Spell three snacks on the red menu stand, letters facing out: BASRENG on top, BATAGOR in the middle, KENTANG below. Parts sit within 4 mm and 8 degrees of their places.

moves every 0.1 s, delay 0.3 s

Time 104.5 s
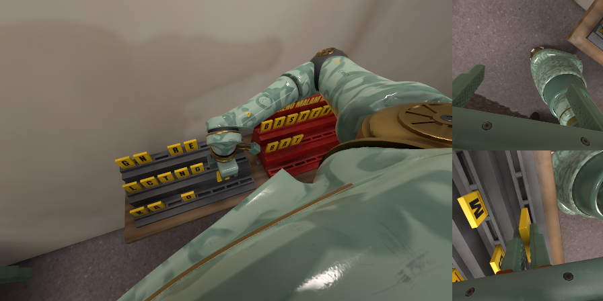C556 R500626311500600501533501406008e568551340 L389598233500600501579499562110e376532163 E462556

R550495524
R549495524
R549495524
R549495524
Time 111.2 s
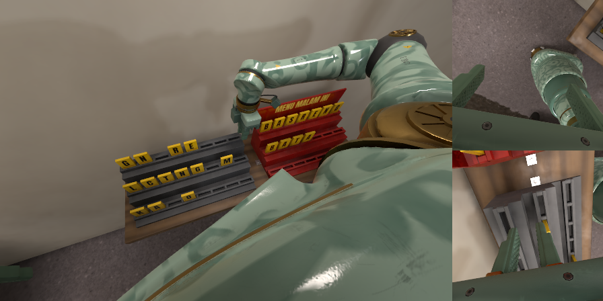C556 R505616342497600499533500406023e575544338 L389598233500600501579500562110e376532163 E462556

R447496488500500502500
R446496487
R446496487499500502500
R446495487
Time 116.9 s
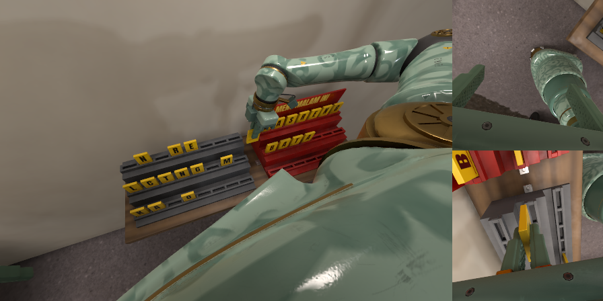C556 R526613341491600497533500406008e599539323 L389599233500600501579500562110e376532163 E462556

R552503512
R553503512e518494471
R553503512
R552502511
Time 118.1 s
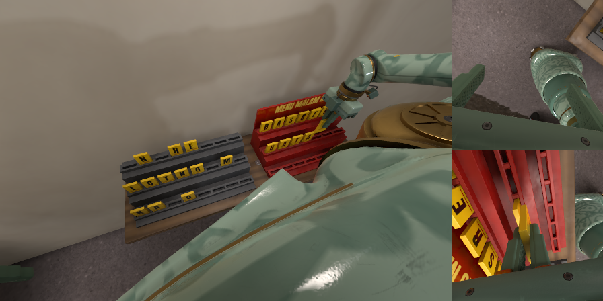C556 R595619357491600496533499406008e616530297 L389599233500600501579500562110e376532163 E462556

R499532510
R498526505
R499517501
R499508499
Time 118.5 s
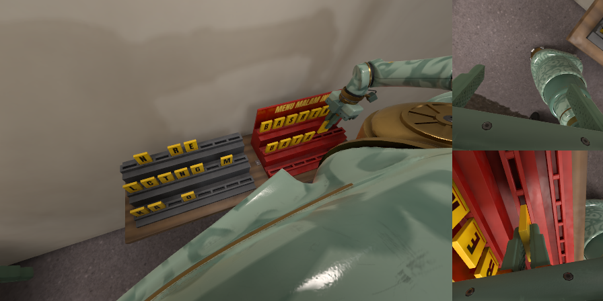C556 R599628362491600496533499406008e613533303 L389599233500600501579500562110e376532163 E462556

hold
hold
hold
R500503499
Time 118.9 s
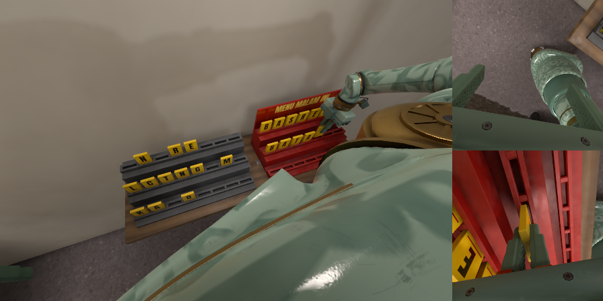C556 R599635363492600496533499406008e611535308 L389599233500600501579500562110e376532163 E462556

R500508499500500499500
R500511500
R500511500
R500508500
R499505500
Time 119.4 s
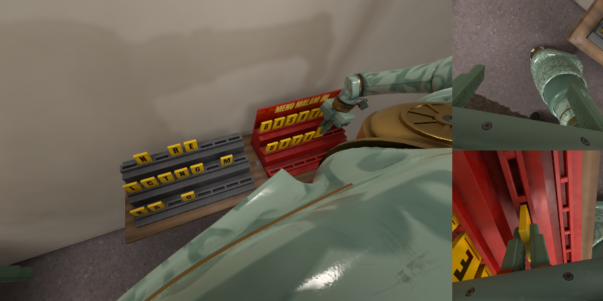C556 R599637363492600496533499406008e610536309 L389599233500600501579500562110e376532163 E462556

R499503499
hold
hold
R500500500499500500515
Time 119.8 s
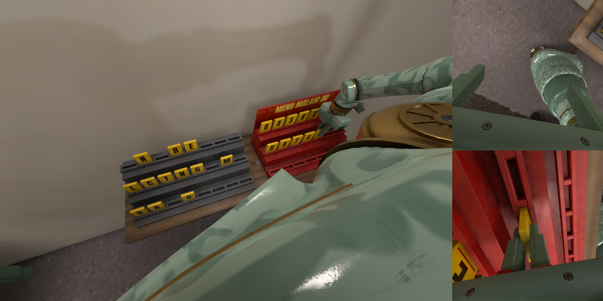C556 R599640363493600496534499406008e609537311 L389599233500600501579500562110e376532163 E462556

hold
hold
hold
R500495500
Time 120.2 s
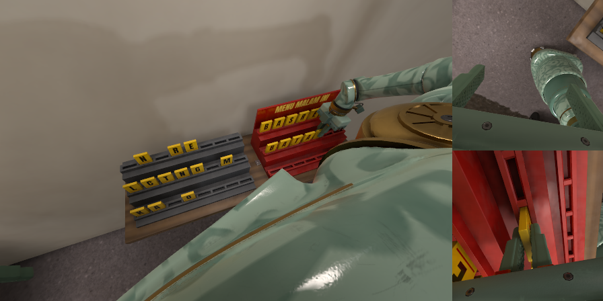C556 R599640363493600496533499406023e608537311 L389599233500600501579500562110e376532163 E462556

R500486500
R499475498e510494484
R497466497e512494480
R488466494
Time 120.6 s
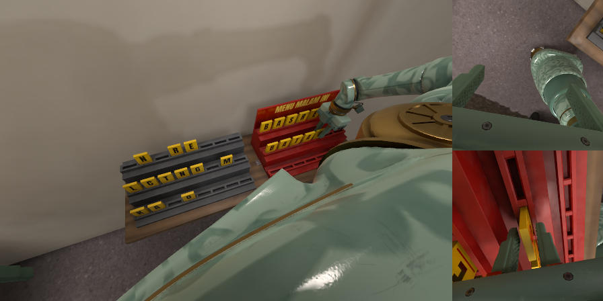C556 R599639363493600496534499406023e609536309 L389599233500600501579500562110e376532163 E462556

R474475487
R463487481
R455497478
R452503478500500499500e498502504
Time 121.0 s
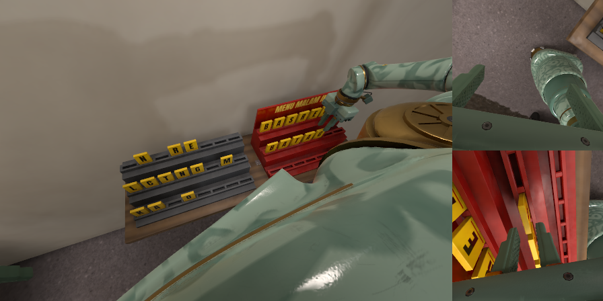C556 R595626361492600496533499406023e614533302 L389598233500600501579500562110e376532163 E462556

R451505477e497505507
R451504476
R451504476501500499500
R452505476
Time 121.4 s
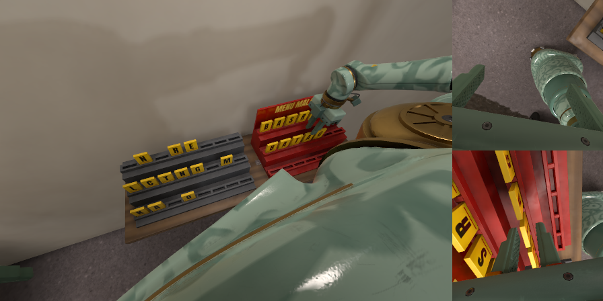C556 R575624352494600497533499406023e614533302 L389598233500600501579500562110e376531163 E462556

R452504477
R452504477500500500500
R452504477500500499500
R452504476500500499500
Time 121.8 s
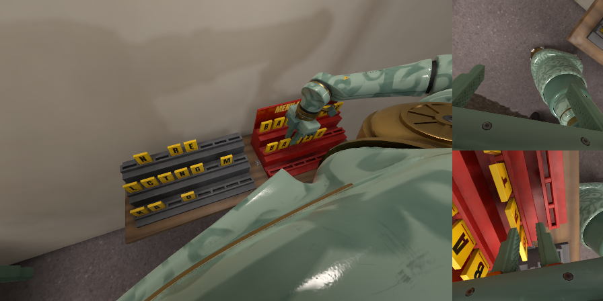C556 R553627342495600498533500406023e609536311 L389599233500600501579500562110e376532163 E462556

R452504476500500499500
R452504477
R452504477501500499500e455517532
R452504476e450516530
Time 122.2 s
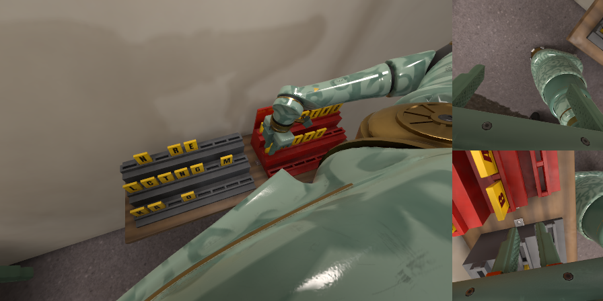C556 R532629331496600499534500406023e596542325 L389599233500600501579500562110e376532163 E462556

R452503477
R452504477500500499500
R452504476
R452504476501500499500
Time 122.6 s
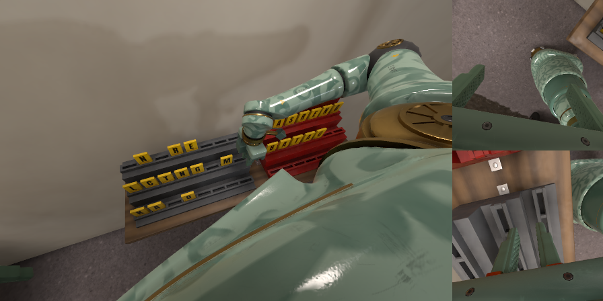C556 R510630321498600500534501406023e575550337 L389598233500600501579500562110e376532163 E462556

R452503476
R452504476
R452505476500500500500
R455509478
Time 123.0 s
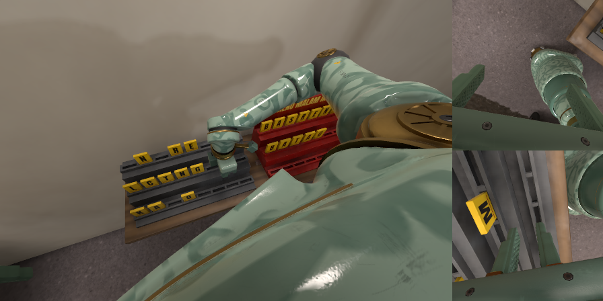C556 R489632311500600501533501406023e548557342 L389598233500600501579500562110e376532163 E462556

R460516481
R472526486
R486535493
R497534498
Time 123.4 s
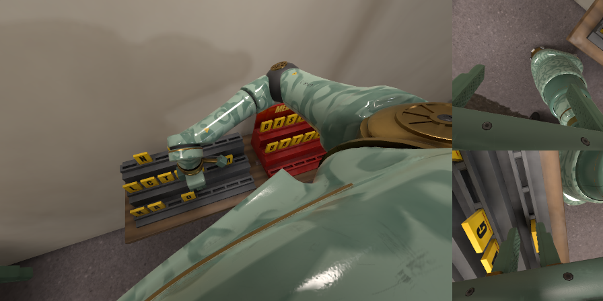C556 R468636301500600502533502406023e525564338 L389598233500600501579500562110e376532163 E462556

R501526501
R501516501
R501507500
R501501500500500500500
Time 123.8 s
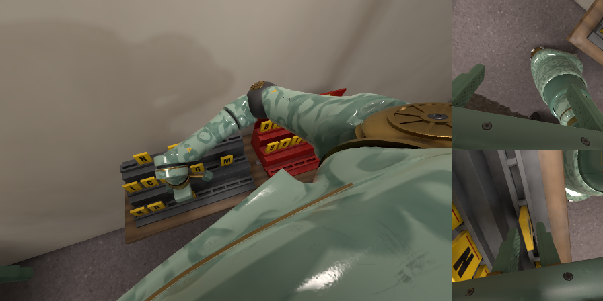C556 R462649298500600502534502406023e521572333 L389598233500600501579500562110e376532163 E462556

hold
hold
R500500500500500500477
hold
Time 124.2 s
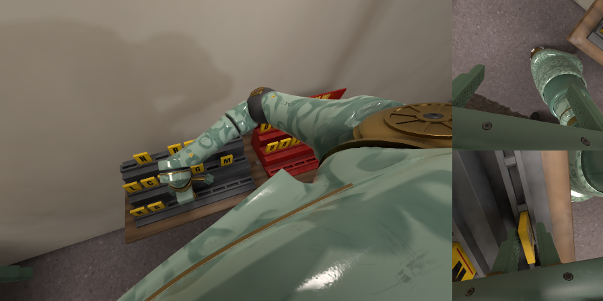C556 R463652299500600502534502406023e522573332 L389598233500600501579500562110e376532163 E462556

hold
hold
R501498500
R501496501
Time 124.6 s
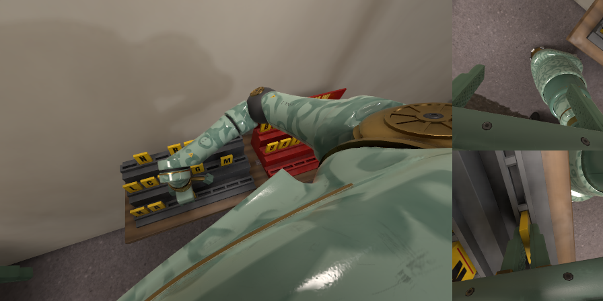C556 R462652299500600502534502406008e522573332 L389598233500600501579500562110e376532163 E462556

R500491501
R500485500
R501475498
R502464496
R506463492
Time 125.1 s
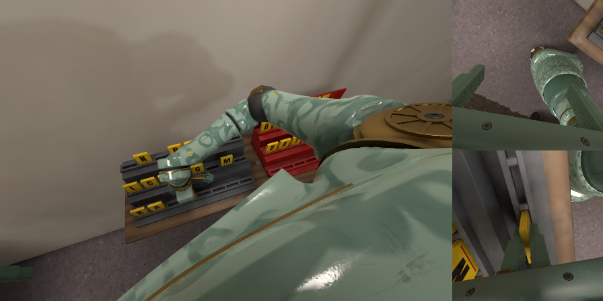C556 R462650299500600502534502406008e522571333 L389598233500600501579500562110e376532163 E462556

R512470487
R523479493
R537487505
R546492515
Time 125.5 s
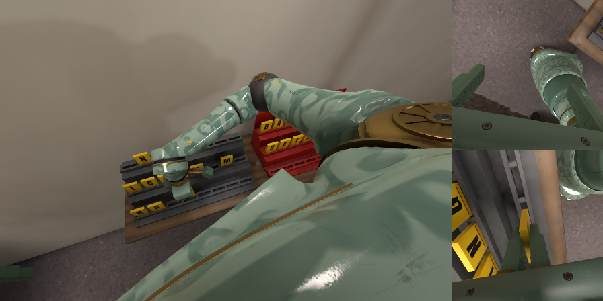C556 R464635296499600502533502406008e522563337 L389598233500600501579500562110e376532163 E462556

R549495521
R551496524
R551496524
R550496524
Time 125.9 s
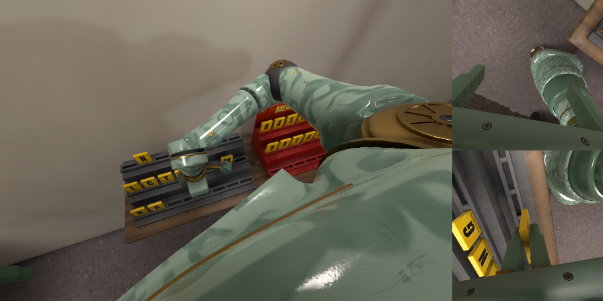C556 R481630299499600502533502406008e540558342 L389598233500600501579500562110e376532163 E462556

R550495524
R550495523
R550496523
R550496524
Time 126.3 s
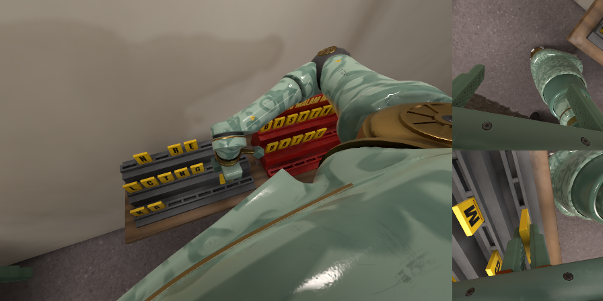C556 R503628310500600501533501406008e569551340 L389598233500600501579499562110e376532163 E462556

R550495524500500499500
R550495524
R550495524
R550495524
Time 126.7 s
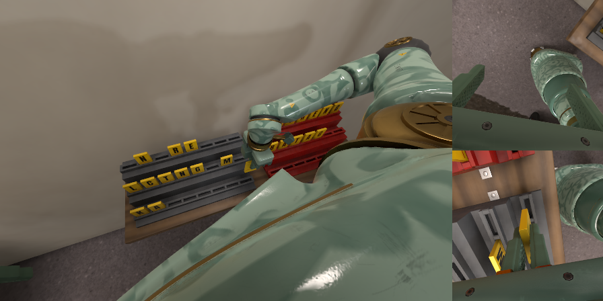C556 R525626320500600501533501406008e595542326 L389598233500600501579499562110e376532163 E462556

R550495524
R550495524e523489464
R550495524e517493468
R550496524e513494473
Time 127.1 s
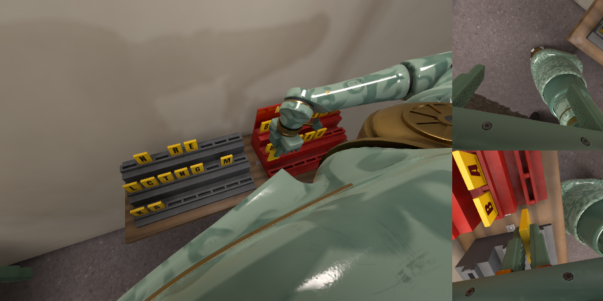C556 R547624331500600500533500406008e610535309 L389598233500600501579500562110e376532163 E462556

R550496523e509493479
R550495524e507494483
R550495524e504496489
R549495524e502498494
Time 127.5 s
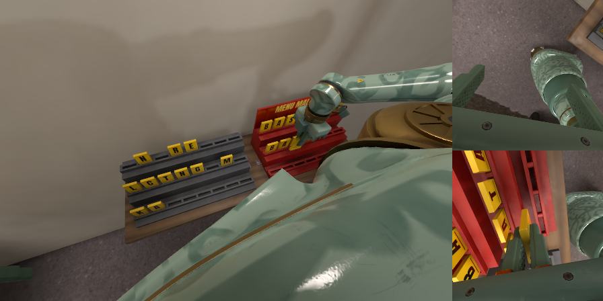C556 R570622341501600500533500406008e616532296 L389598233500600501579500562110e376532163 E462556

R549495523e501500497
R549495524
R549496525
R542500525
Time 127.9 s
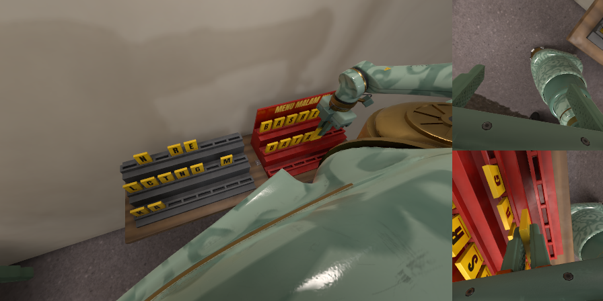C556 R592620351501600499533499406008e618531293 L389599233500600501579500562110e376532163 E462556

R530507524
R516518521
R503530517
R497532511
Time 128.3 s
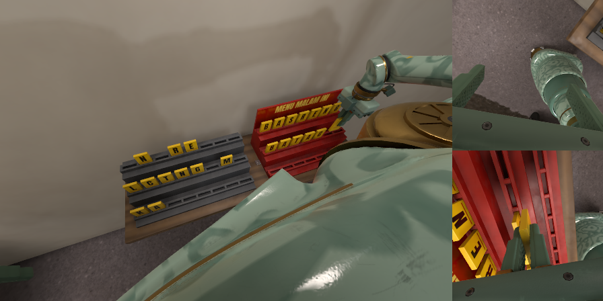C556 R612620362501600499533499406008e615532299 L389599233500600501579500562110e376532163 E462556

R497526504
R499516500
R500506499
hold
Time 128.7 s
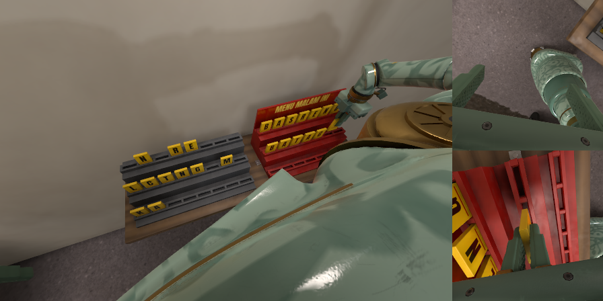C556 R614631368502600499533499406008e610536308 L389599233500600501579500562110e376532163 E462556

hold
hold
R500504499
R500509499
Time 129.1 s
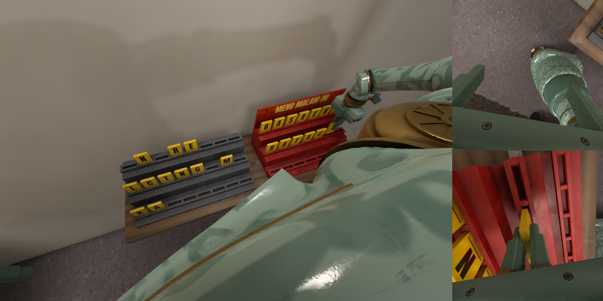C556 R614634368502600500533499406008e610537309 L389599233500600501579500562110e376532163 E462556

R500511500
R499511500
R500509499
R500506500
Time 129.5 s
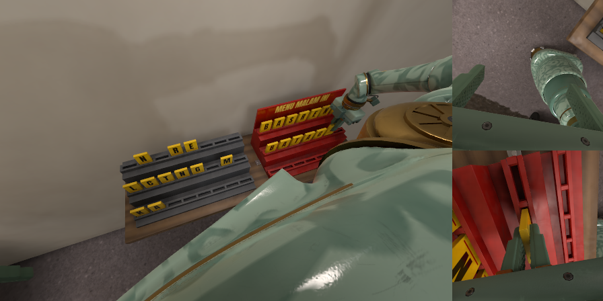C556 R614638368502600500534499406008e608538311 L389599233500600501579500562110e376532163 E462556

R500502500499500501500
hold
hold
R500502500500500500500
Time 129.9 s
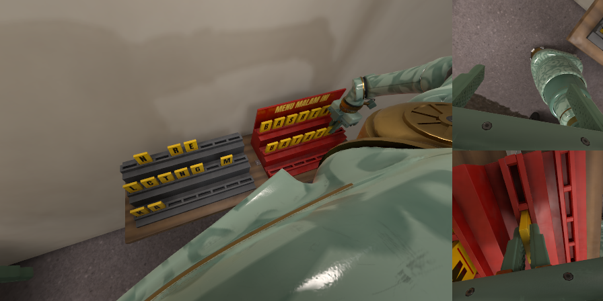C556 R614640368502600499533499406008e607539313 L389599233500600501579500562110e376532163 E462556

hold
hold
R500500500500500500500
hold
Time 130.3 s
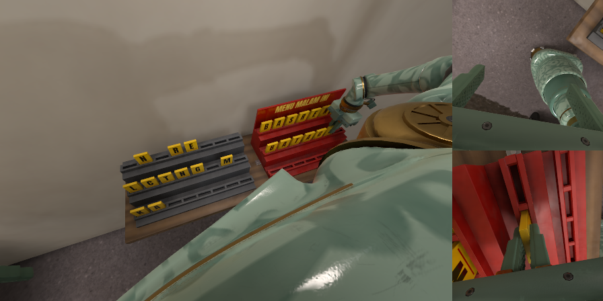C556 R614640368502600499533498406008e607539313 L389599233500600501579500562110e376532163 E462556

hold
hold
R501500500500500500515
hold
R500500500
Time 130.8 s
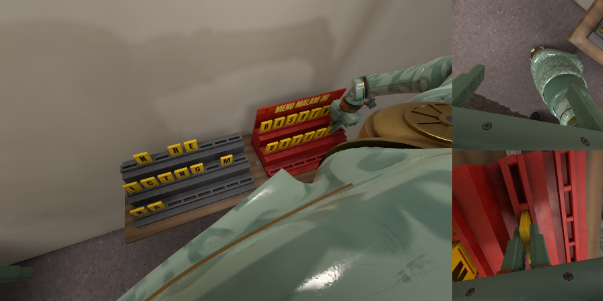C556 R614640368502600499533499406008e607538313 L389599233500600501579500562110e376532163 E462556

hold
hold
R500493500
R500483499
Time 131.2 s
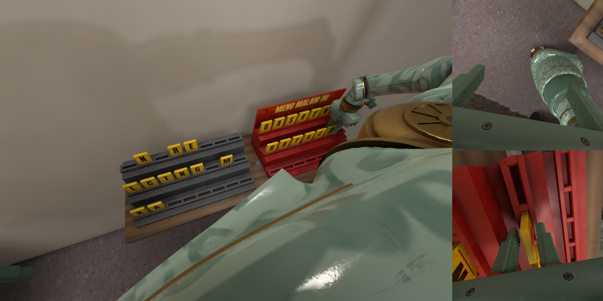C556 R614640368502600499533498406023e607539313 L389599233500600501579500562110e376532163 E462556

R497472498
R493463498500499501500
R481465495
R466474492
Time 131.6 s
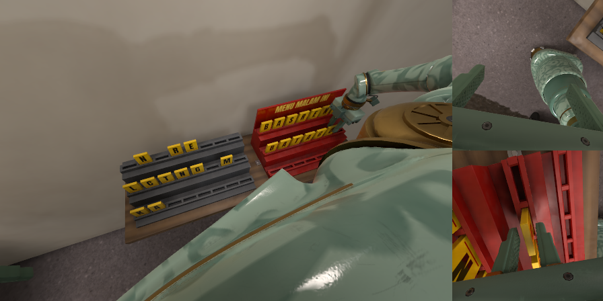C556 R613633368502600499533499406023e610536308 L389599233500600501579500562110e376532163 E462556

R454484490e504495492
R448491489499500499500e501500498
R446495489
R446496488
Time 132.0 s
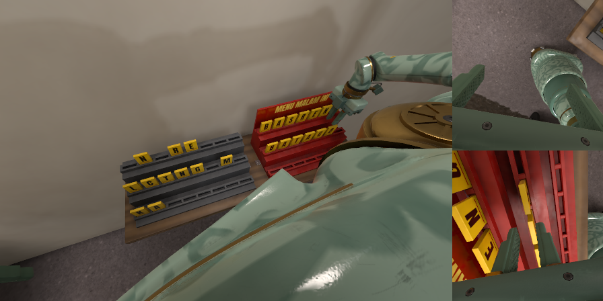C556 R600622365501600499534499406023e613532302 L389599233500600501579500562110e376532163 E462556

R446496488500500501500
R446496488
R447496488
R447496488
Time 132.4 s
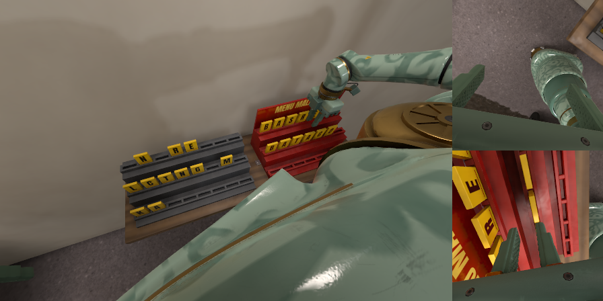C556 R576620360502600500534499406023e612533306 L389599233500600501579500562110e376532163 E462556

R447495489
R447496488
R447496488
R447495489
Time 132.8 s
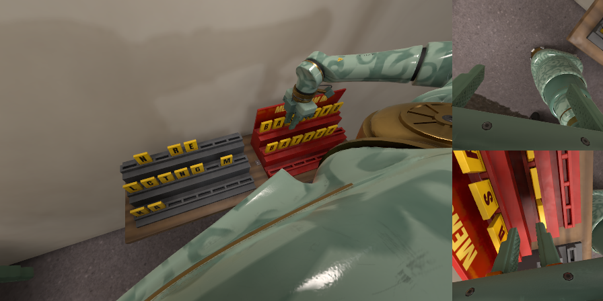C556 R552618355501600500534500406023e606536315 L389599233500600501579500562110e376532163 E462556

R446495489
R446496488e463508529
R447496488
R447495489
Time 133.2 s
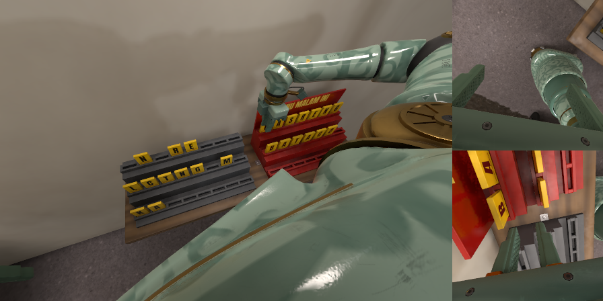C556 R528616351501600500534500406023e594541327 L389599233500600501579500562110e376532163 E462556

R447495488
R447495488501500501500
R447495488
R447496488
